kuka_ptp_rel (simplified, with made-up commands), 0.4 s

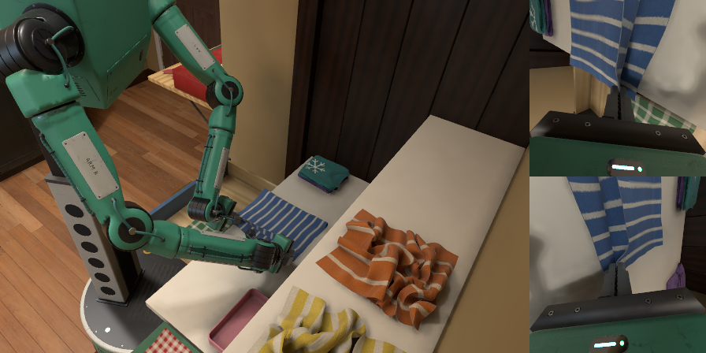R joints 26 17 -50 50 90 -32 -167, 616 -89 805, 35 65 -68, 32 59 74, 2. L joints 45 -7 -124 60 39 -93 72, 405 32 804, 32 62 -72, -34 -63 -70, 2. Torso joints 925. Base. Camera 649 -884 1812, -12 75 -66, 98 18 3

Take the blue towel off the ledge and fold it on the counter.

R: PTP_REL {A1 0.02, A2 0.80, A3 -0.35, A4 1.37, A5 -0.52, A6 -0.52, A7 1.13}
R: GRIP(15.8)
L: PTP_REL {A1 0.39, A2 0.24, A3 0.27, A4 1.03, A5 0.11, A6 -0.59, A7 0.13}
L: GRIP(15.9)
